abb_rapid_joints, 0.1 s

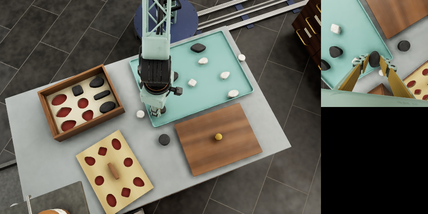R joints 24 52 84 0 44 107, 853 -364 51, 0 1 -100, 75 -66 0, 45. Torso joints 155. Camera 1200 -471 1083, -31 10 -94, 35 94 -2
MoveAbsJ [24.0,52.2,83.7,0.4,44.2,106.9], vmax, fine, tool0;
g_MoveTo 44.7;
Set_torso [154.9];

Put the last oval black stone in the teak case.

MoveAbsJ [24.1,50.3,83.0,-0.3,46.8,106.8], vmax, fine, tool0;
g_MoveTo 39.1;
